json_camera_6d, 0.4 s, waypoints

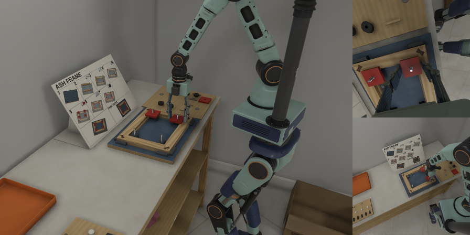R 6 -7 1444, -3 86 51, 93 21 -30, 65. Base. Camera 772, 4 -86 -50
{"arm": {"position": [0.006, -0.007, 1.444], "rotation": [0.364, -0.461, 0.809, 0.931, 0.211, -0.299], "gripper": 0.065}, "base": [0.000, 0.000, 0.000]}

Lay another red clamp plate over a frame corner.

{"arm": {"position": [0.007, -0.021, 1.437], "rotation": [0.364, -0.460, 0.810, 0.931, 0.213, -0.297], "gripper": 0.068}, "base": [0.000, 0.000, 0.000]}
